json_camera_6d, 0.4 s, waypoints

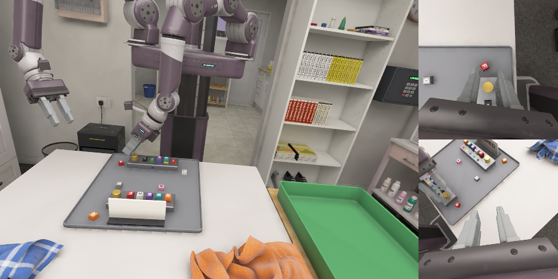R -438 -58 660, 46 89 2, -50 28 -82, 31. L -275 32 771, -65 69 32, 10 -33 94, 31. Base. Camera 433, 13 -91 -39
{"right": {"position": [-0.438, -0.058, 0.660], "rotation": [0.730, -0.368, -0.576, -0.505, 0.278, -0.817], "gripper": 0.031}, "left": {"position": [-0.275, 0.032, 0.771], "rotation": [-0.756, -0.638, -0.148, 0.099, -0.335, 0.937], "gripper": 0.031}, "base": [0.000, 0.000, 0.000]}

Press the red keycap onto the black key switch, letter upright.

{"right": {"position": [-0.438, -0.058, 0.660], "rotation": [0.730, -0.368, -0.576, -0.505, 0.278, -0.817], "gripper": 0.031}, "left": {"position": [-0.295, 0.029, 0.767], "rotation": [-0.766, -0.560, 0.316, 0.496, -0.201, 0.845], "gripper": 0.031}, "base": [0.000, 0.000, 0.000]}
